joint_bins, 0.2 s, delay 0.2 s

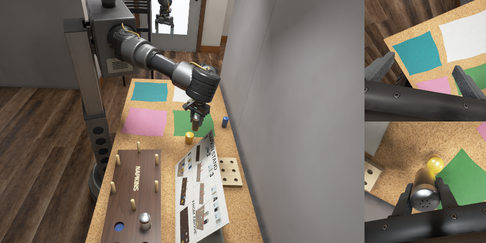R joints 86 64 -108 126 -73 -14 121, 368 -392 172, 0 0 -100, -50 87 0, 41. L joints 128 43 -119 129 -72 20 -152, 420 291 381, 0 0 -100, 57 -82 -1, 110. Torso joints 867. Base. Camera -81 -1175 934, 32 69 -65, 92 -37 6

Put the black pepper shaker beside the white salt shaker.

131 128 123 128 131 127 128 72 127 128 128 128 128 127 128 255 130 128 128 128
